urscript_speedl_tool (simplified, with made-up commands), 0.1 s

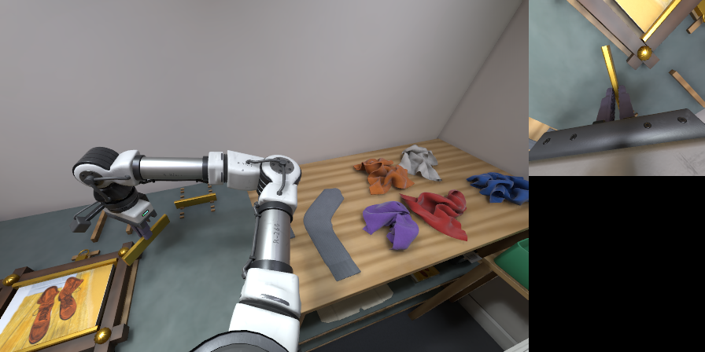R -325 461 313, 1 100 0, -94 1 34, 9. Base. Camera 1421, 0 64 77, 100 0 0

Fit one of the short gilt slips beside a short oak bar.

speedl(in_tool([0.215, 0.061, -0.002, -0.04, -0.02, -1.22]), a=5)
rq_move(255)
set_base([0.000, 0.000, 0.00])
